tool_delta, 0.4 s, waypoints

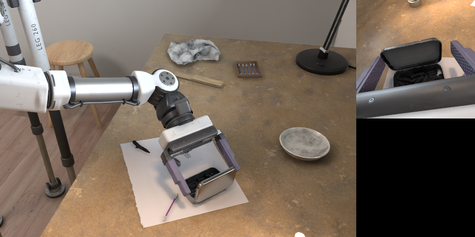R 60 533 531, 45 49 -74, -85 -1 -53, 110. Camera 592, 0 59 81, 100 1 0

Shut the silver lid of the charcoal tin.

R521501518500478500500
